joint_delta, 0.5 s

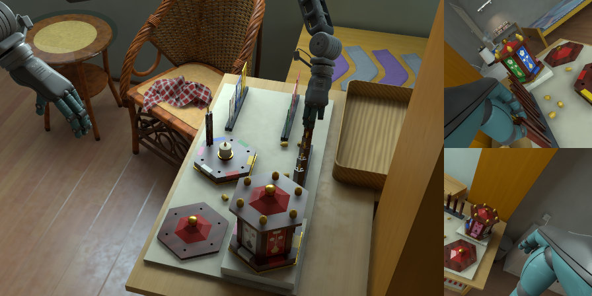R joints 26 68 -10 116 78 -77 1, 502 -345 487, 1 0 -100, 87 50 0, 96, tips 15 -12 123, 21 106 124, 4 106 125, -13 107 122. L joints 44 62 -73 83 110 -28 -54, 543 333 177, 9 -8 -99, -67 73 -11, 6, tips 15 -36 124, 24 -57 125, 6 -58 125, -10 -41 58. Torso joints 551. Base. Camera 1364 -538 1165, -60 41 -68, 57 82 -1

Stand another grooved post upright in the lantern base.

Rt500500500 L526591499679453452556494t501487496i498506498m500505497r500498498 B500500500
